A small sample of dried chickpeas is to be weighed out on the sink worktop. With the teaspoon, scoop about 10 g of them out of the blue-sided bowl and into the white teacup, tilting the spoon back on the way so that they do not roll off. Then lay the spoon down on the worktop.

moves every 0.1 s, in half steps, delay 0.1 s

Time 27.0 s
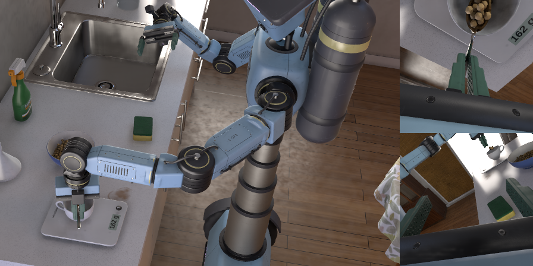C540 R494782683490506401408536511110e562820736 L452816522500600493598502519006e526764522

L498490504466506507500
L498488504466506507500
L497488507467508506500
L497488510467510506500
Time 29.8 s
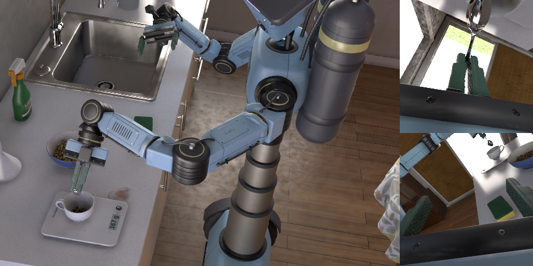C540 R494782683490506401408536511110e562820736 L448799531480573435598519491006e523759525

L477506579505494489500
L472506593504496488500
L469506599505496487500e446492594
Re502500499 L469506602505498489500e452482602
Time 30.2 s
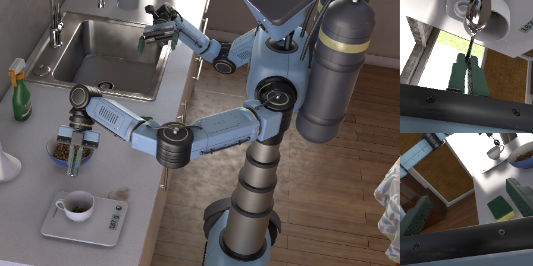C540 R494782683490506401408536511110e562820736 L443800548490577437599511496006e513759539

L468504601503498490500e459484609
L470504594503500490500
L475504586501500492500
L479504571501500494500
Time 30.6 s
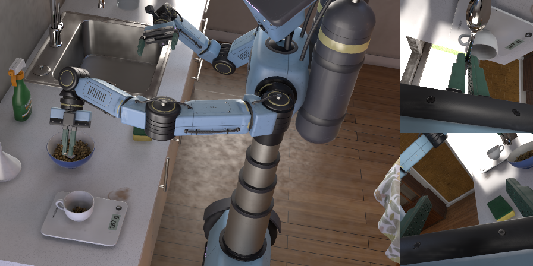C540 R494782683490506401408536511110e562821736 L437801569497579439600503498006e504757562

L483504553500500497500
L491502529
L497500510500502500500
L500500497
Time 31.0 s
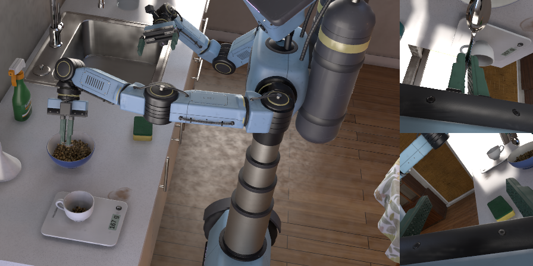C540 R494782683490506401408536511110e562820736 L434802579498579439600501498006e502758579

hold
L500500500
L498504501
L500526503502498499500
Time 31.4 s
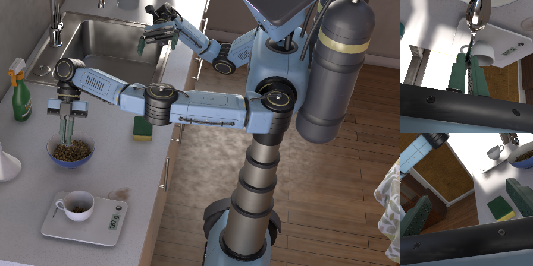C540 R494782683490506401408536511110e562820736 L434802578498579439600501498006e502758578

L501550504503498498500
L500562507504500499500
L500560510507500500500
L501550512509500499500
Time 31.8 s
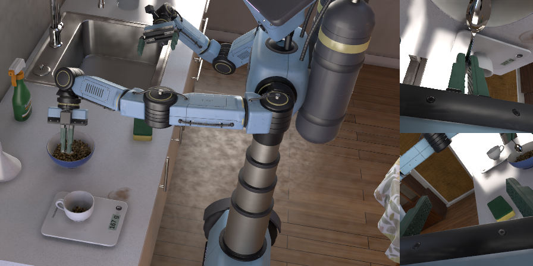C540 R494782683490506401408536511110e562820736 L434812579499581441600500498006e502762580

L500540517510500500500
L499530520510500500500
L499520520513500501500
L500516522514500500500
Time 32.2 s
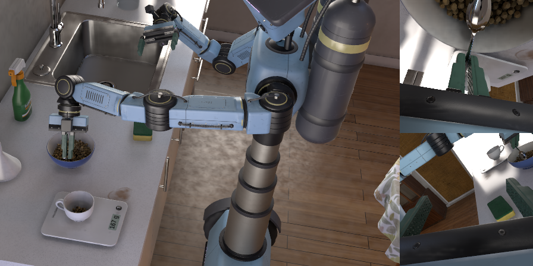C540 R494782683490506401408536511110e562820736 L434820583500585447600499499006e502766582

L500514522514500500500
L502512520516500499500
L500510517517500500500
L499504513520500501500
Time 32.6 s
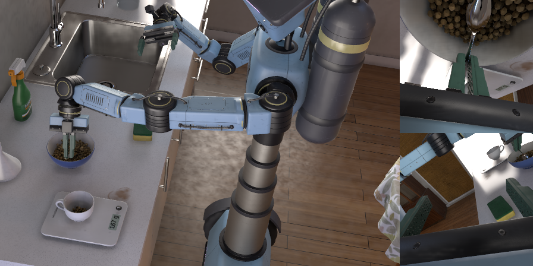C540 R494782683490506401408536511110e562820736 L434823587500590456600499498006e502767581

L499498508520500501500
L499492506522500500500
L500490503522500500500
L500490500526500499500
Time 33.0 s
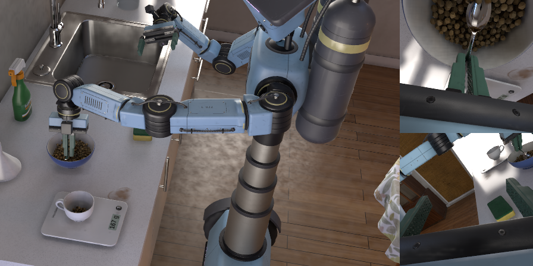C540 R494782683490506401408536511110e562820736 L434822589500596472600500498006e502766576

L500492497529500499500
L501494494532500500500
L501496494533500499500
L499496496535500498500
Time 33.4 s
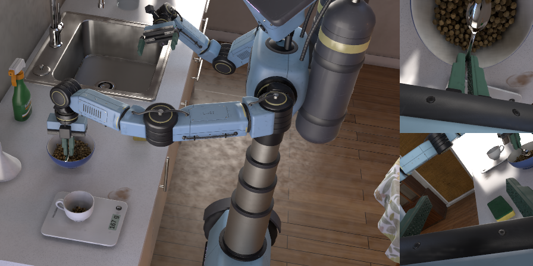C540 R494782683490506401408536511110e562820736 L434821589500600493600500498006e503766566

L499494496534498500500
L499492496534498500500
L499490496533500499500
L499486496534500500500
